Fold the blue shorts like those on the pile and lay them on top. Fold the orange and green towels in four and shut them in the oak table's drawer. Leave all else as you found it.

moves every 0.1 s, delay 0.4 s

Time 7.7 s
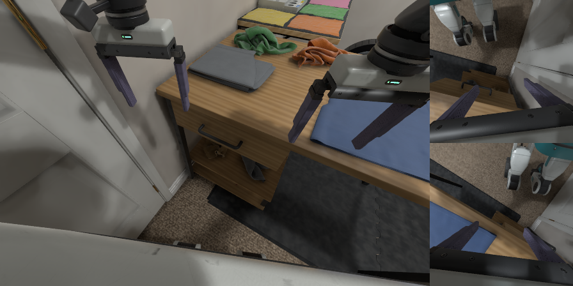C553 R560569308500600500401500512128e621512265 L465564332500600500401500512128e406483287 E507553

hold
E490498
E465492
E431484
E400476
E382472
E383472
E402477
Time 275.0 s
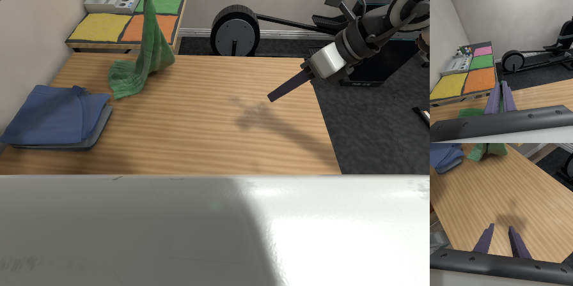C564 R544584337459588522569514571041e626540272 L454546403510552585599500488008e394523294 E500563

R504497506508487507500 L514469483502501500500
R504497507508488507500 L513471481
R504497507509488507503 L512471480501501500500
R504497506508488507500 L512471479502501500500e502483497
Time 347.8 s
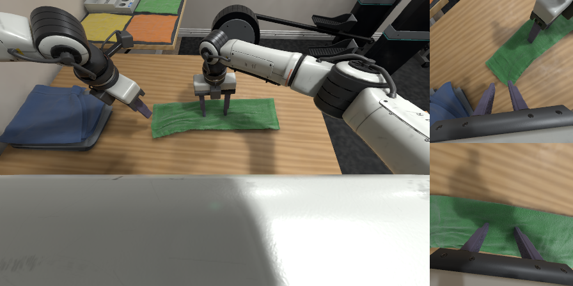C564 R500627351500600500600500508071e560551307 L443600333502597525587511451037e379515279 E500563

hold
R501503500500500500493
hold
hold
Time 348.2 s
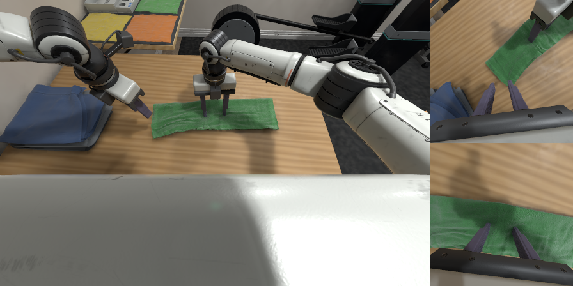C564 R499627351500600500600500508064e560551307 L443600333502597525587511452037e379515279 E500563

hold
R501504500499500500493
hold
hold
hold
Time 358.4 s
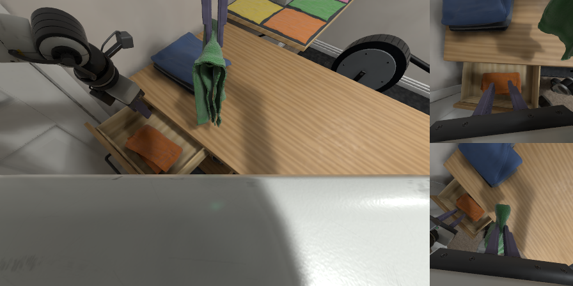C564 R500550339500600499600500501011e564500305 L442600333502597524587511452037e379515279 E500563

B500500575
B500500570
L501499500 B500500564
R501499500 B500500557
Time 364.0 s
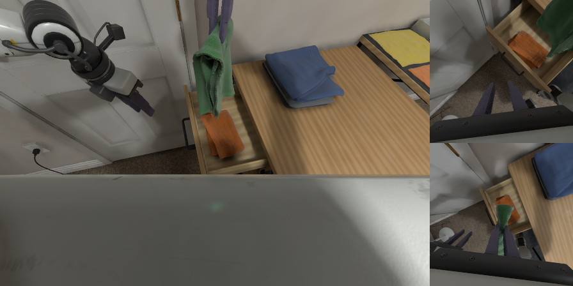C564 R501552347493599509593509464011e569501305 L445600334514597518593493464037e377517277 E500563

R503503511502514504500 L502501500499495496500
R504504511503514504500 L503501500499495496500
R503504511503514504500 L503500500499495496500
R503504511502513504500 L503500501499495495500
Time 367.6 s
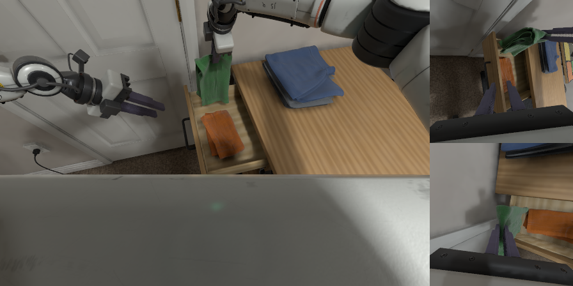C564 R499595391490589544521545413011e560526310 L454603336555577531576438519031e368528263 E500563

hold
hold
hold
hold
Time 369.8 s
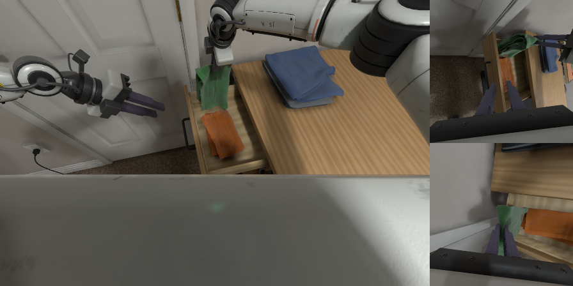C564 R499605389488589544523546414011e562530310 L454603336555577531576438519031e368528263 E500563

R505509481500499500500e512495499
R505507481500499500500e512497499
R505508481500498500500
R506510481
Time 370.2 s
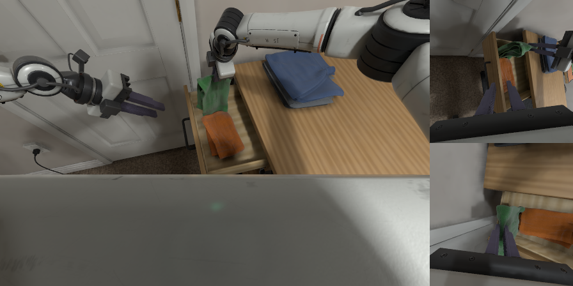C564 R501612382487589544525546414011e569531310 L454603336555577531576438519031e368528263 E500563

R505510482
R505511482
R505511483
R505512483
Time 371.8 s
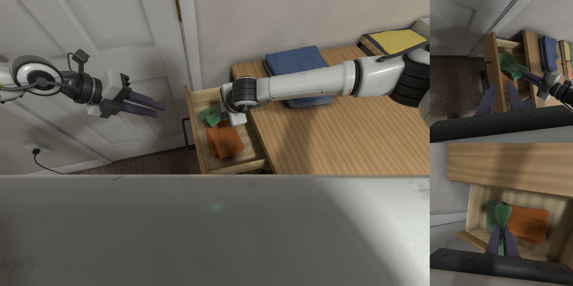C564 R509632352486589543527545415011e586545304 L454603336555577531576438519031e368528263 E500563

R504515485e507522488
R504515485e506519489
R504515486e505517489
R504514488e504516490
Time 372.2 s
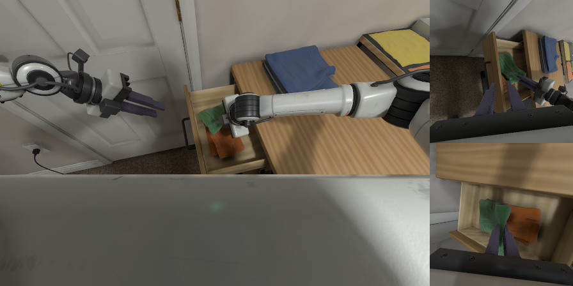C564 R511637346486589543527545415011e589552301 L454603336555577531576438519031e368528263 E500563

R503511490e504513491
R502508493
R501505495
hold
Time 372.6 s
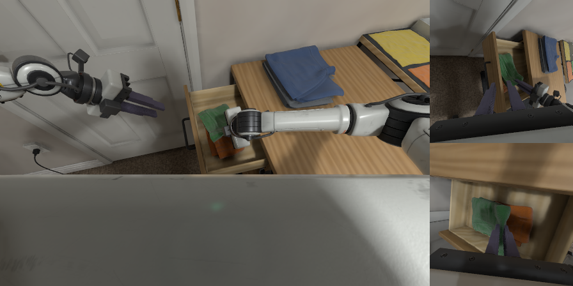C564 R513644339486589543527545415011e592561296 L454603336555577531576438519031e368528263 E500563

R500501499
hold
hold
hold
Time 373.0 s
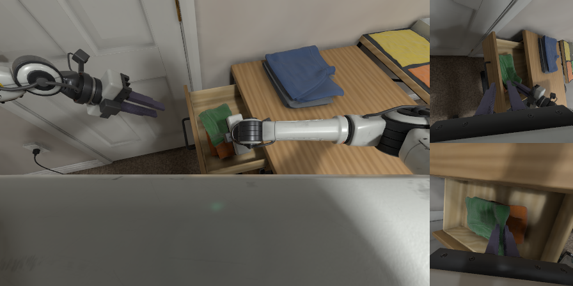C564 R514648336486589543527545415011e593565293 L454603336555577531576438519031e368528263 E500563

hold
R501502498
R501505496
R502508494
R502510493e502511492
R503511492e502513490
R503511492e502512490
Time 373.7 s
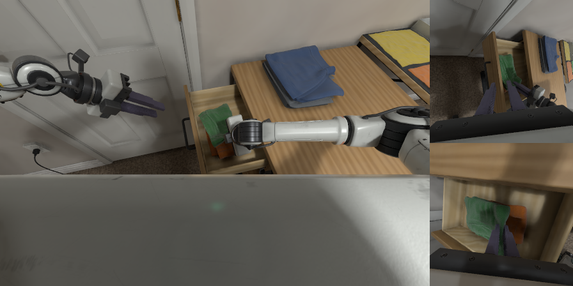C564 R514649335486589543527545415011e594566293 L454603336555577531576438519031e368528263 E500563

R503511492
R503511492
R502509494
R501507495e500508494
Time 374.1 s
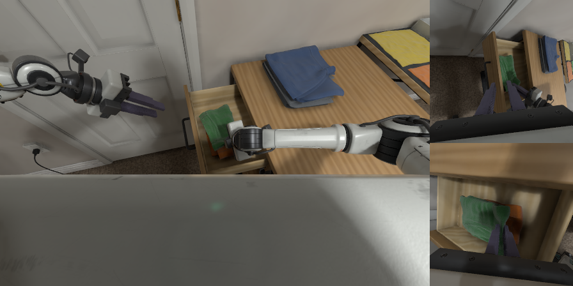C564 R515653332486589543527545415011e594570289 L454603336555577531576438519031e368528263 E500563

Re500507495
hold
hold
hold
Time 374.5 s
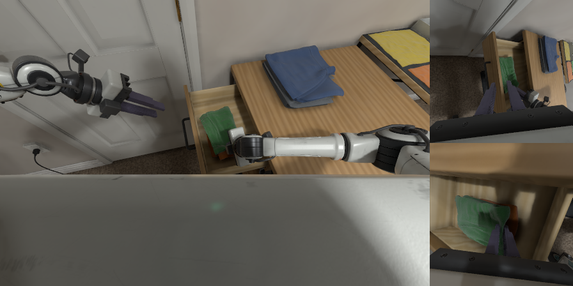C564 R516657330486589543527546415011e595572287 L454603336555577531576438519031e368528263 E500563

R500500500500500500508
hold
R500501500500500500510
R500501499500500500508
R500500499
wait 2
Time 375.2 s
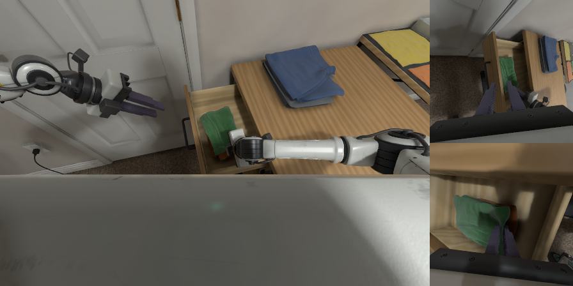C564 R516658329486589544527546415011e595574286 L454603336555577531576438519031e368528263 E500563

hold
R500500501500500500509
hold
hold
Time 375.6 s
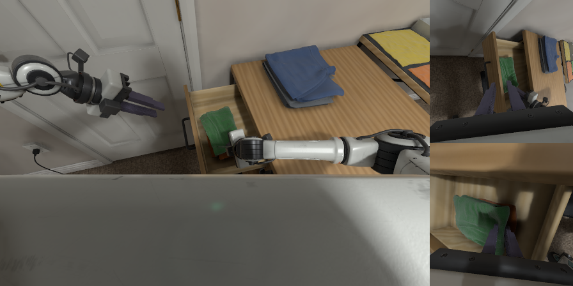C564 R516658329486589544527546415019e595574286 L454603336555577531576438519031e368528263 E500563

hold
hold
hold
hold
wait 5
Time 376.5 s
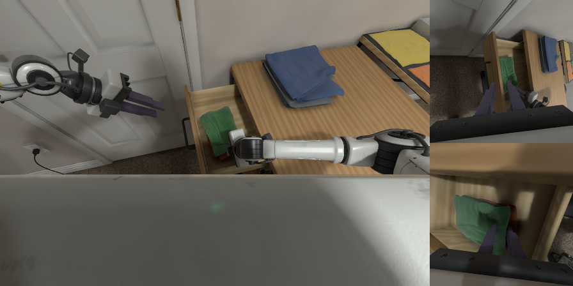C564 R516658329486589543527546415028e595574286 L454603336555577531576438519031e368528263 E500563

R501497495498500499500
R502493490497500499503
R503488487496500499500
R504485485495500498504
R504479486494500498500
R503475487494500498505e504486507
R502473489494500498500e503485509
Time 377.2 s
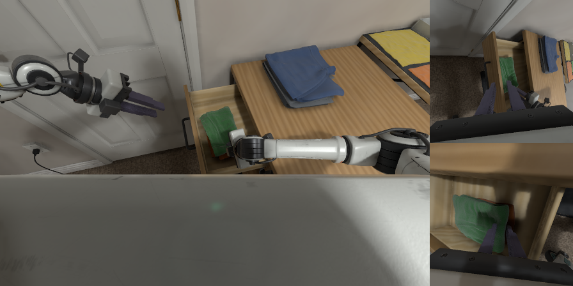C564 R517655325487591540527542413028e596573286 L454603336555577531576438519031e368528263 E500563

R502472493495500498500e502486509
R501471496496500499500e501487508
R500470498497500499504
R500470499498500499500
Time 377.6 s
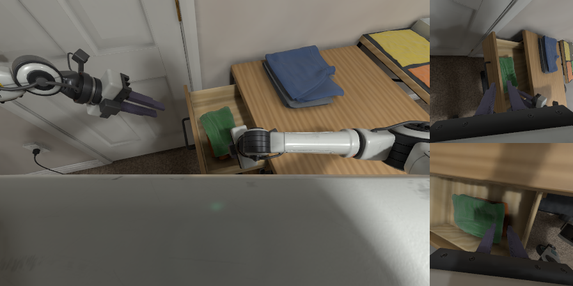C564 R518646320490594533528535411033e598570288 L454603336555577531576438519031e368528263 E500563

R500470500498500499500
R501471500498500499500
R500470500498500500503
R500470500498500500500e498483508
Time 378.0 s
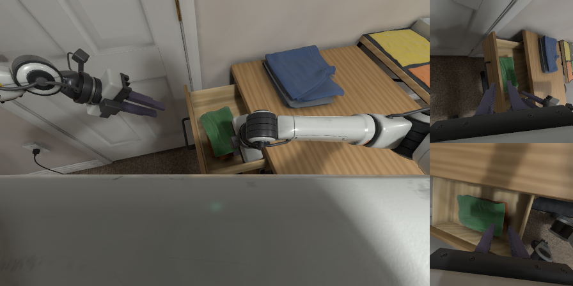C564 R518633318491596528529530409037e599563291 L454603336555577531576438519031e368528263 E500563

R500471500498500499500
R500475500
R500480500499500499500
R500485500499500500500
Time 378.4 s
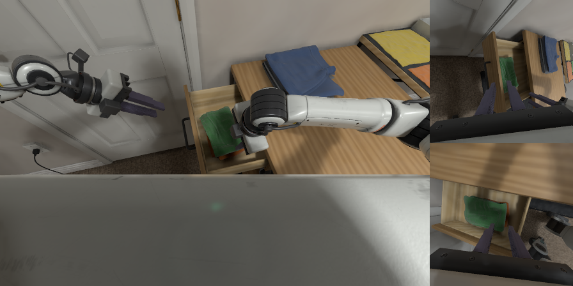C564 R519620318492596525529527408040e599558294 L454603336555577531576438519031e368528263 E500563

R500490500499500500500
R500495500
hold
hold
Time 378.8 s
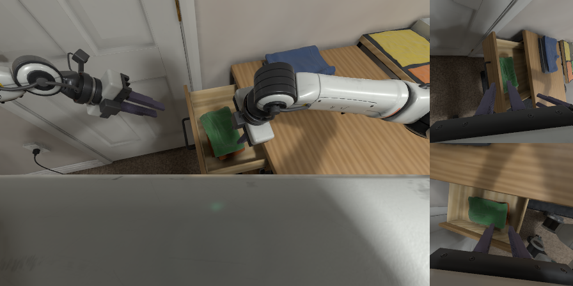C564 R519609318493597524529525408040e598552297 L454603336555577531576438519031e368528263 E500563

hold
R500498499500499500503 L499505500500500499500
R500496497499497499505 L498511500500500498500
R500493495499495499500 L497518500501500497500
R500491494499493499503 L498523500501500496500
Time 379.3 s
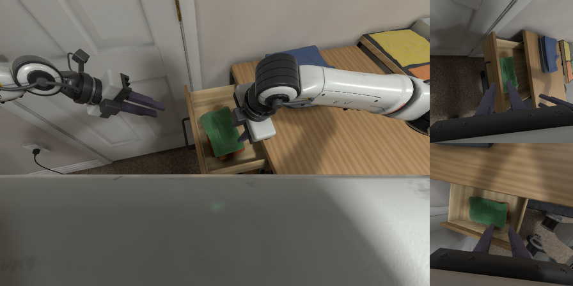C564 R519608318493597523529524408040e598551297 L454603336555577531576438519031e368528263 E500563

R501488493499492498500 L498528500501500495500
R501487492498491498503 L499530500502500495500
R500487491498490498500 L499531501502500494500
R501486491498490497505 L500531501501500494500
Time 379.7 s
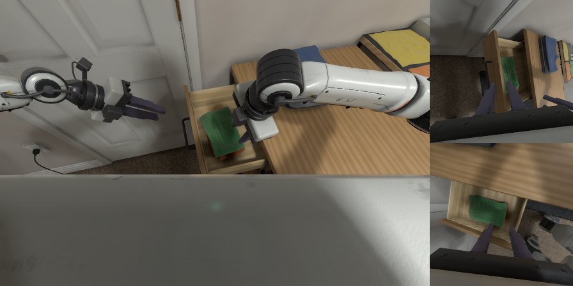C564 R519605316492597521536523410048e598549298 L454610336558575532574435518031e368531262 E500563

R500485490498490497500 L500531502501500495500
R500485490498489498505 L501531502502500495500
R500485489499488498500 L503531503502500496500
R501485489499487497505 L506530505501500497500
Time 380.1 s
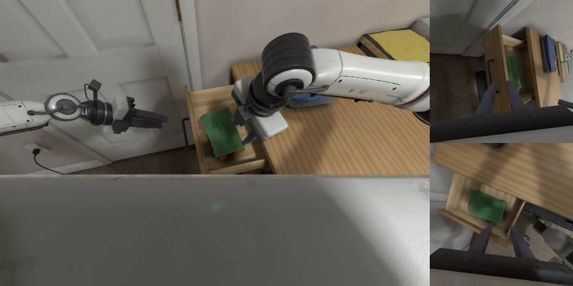C564 R519600313493598518548520415056e598547298 L453622336564569533568429517031e369536263 E500563

R500485489499486496500e497487505 L509529507501500498500
R500485490498486497503e497481504 L511528507501500498500
R500486491499488497500e497483504 L511524506501499498500
R500489493499491498500e496489503 L510519506
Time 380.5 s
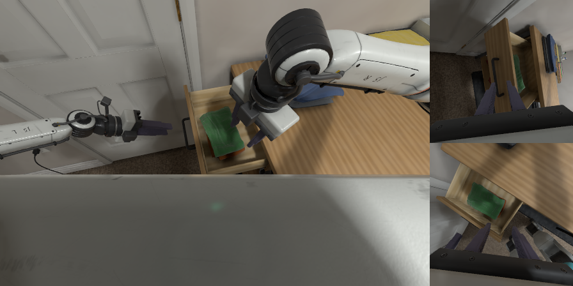C564 R519593308493599515563516424066e597543300 L454635338569564534563424515031e371548264 E500563

R500493494499494499500e499491501 L507513505500500499500
R500495497499496499500e499490501 L504509504500500499500
R500497498 L502505501
R499499499500499500500
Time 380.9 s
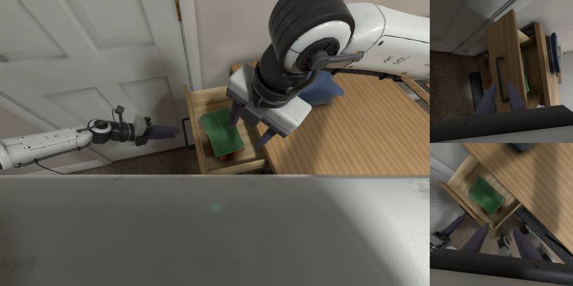C564 R519587304495599513577512437069e596536302 L459646340571562535561422515031e377559267 E500563

hold
hold
L503502501
L506505503
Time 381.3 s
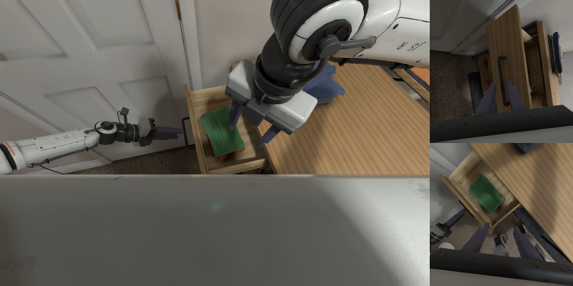C564 R519584303496599512580510441069e595532302 L461649342571561535560421515031e380563268 E500563

L509508505
L511510506500500500497
L512510506
L512510505
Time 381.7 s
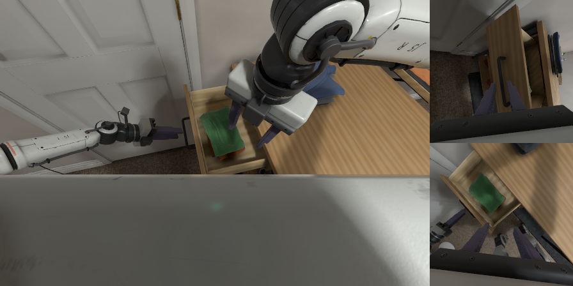C564 R519584303496599512580510442069e595532302 L462649342571561535560421515031e380563268 E500563

L509508504500500500497
L507506503
L503503502
hold
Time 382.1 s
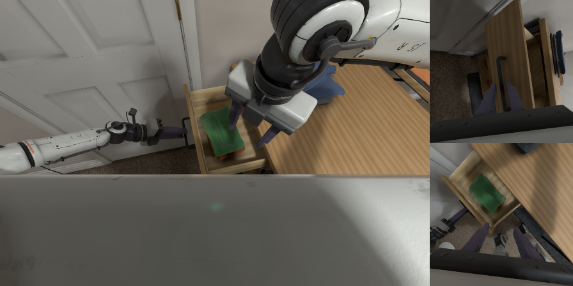C564 R519584303496599512580510441069e595532302 L467654345572561535560421515028e385568272 E500563

hold
L500500500500500500491
hold
L500500500500500500493
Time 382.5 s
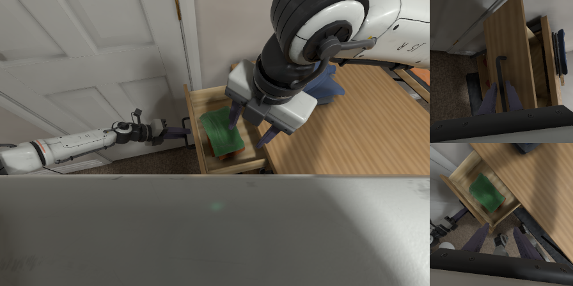C564 R519584303496599512580510441069e595532302 L469656346572561535560421515025e387569273 E500563

hold
hold
L499501500500500500494
L499501500500500500494
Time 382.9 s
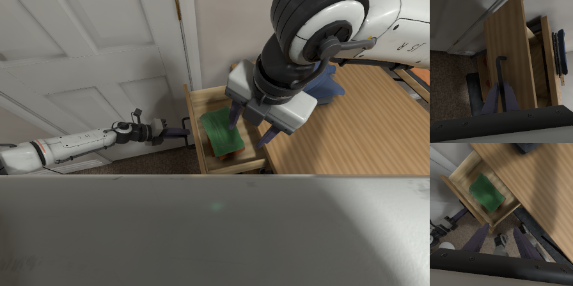C564 R519584303496599512580510441069e595532302 L469655346572561535560421515012e387569273 E500563

L499501500500500500494
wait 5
L503501501
L508501502
R500500501 L516501504
L525501506
R502501501 L533501508
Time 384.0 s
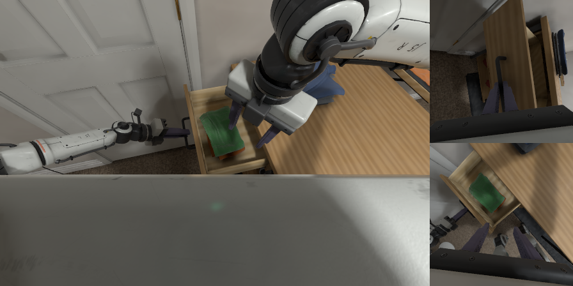C564 R519584303496599512580510441069e595532302 L469655346572561535560421515012e387569273 E500563

L536501508
R501500501 L536501508
L536501508
R500500501 L535501508501500499500
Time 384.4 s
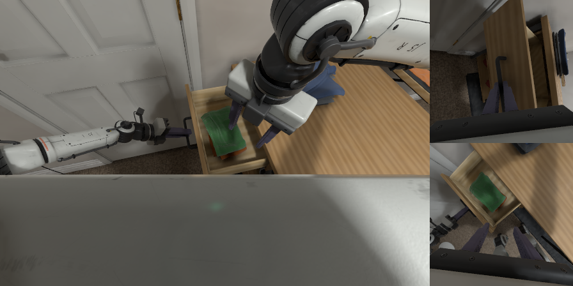C563 R519584303496599512580510441069e595532303 L472655347571561535560422515012e389569275 E500563

L534501508
L535501508
L535501508
L535501508
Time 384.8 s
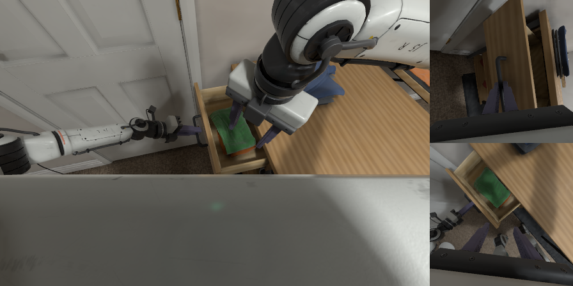C563 R519584303496599512580510441069e596532302 L483655349571561535560422515012e395569282 E500563

L535501508
L535501508
L535501508
L534501508
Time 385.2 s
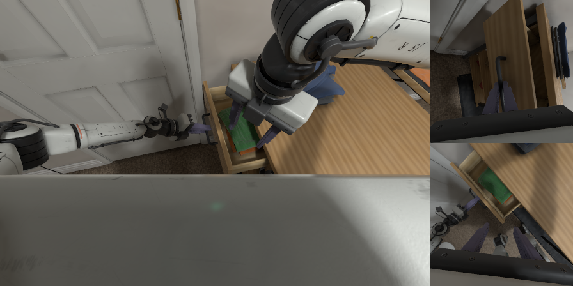C563 R519584303496599512580510441069e595532303 L495655352571561535560422515012e404569289 E500563

L534501508
L534501508
L535501508
L534501508
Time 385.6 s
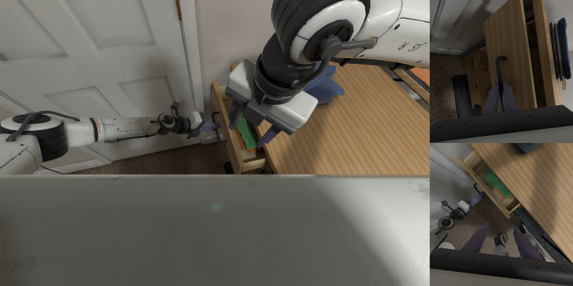C563 R519584303496599512580510441069e595532303 L506655355571561535560422515012e414569294 E500563

L533501507
L530501507
L527501506
L521501505
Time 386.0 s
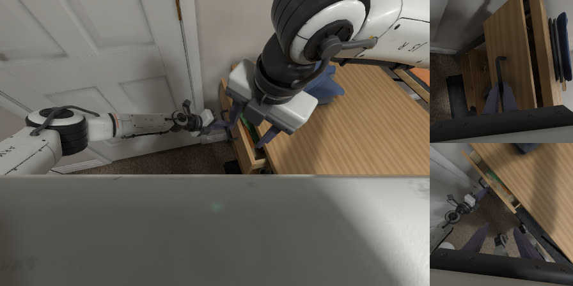C563 R519584303496599512580510441069e596532303 L516655357571561535560422515012e421569296 E500563

L517501504
L515501503
L514501503
L514501503
